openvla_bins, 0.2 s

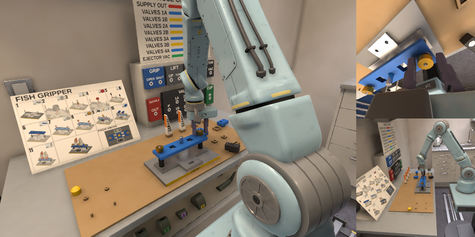R 66 48 695, 6 93 37, 98 -14 18, 33. Base. Camera 410, -6 -93 -37

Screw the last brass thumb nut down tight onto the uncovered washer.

131 130 123 122 43 95 119 128 128 128
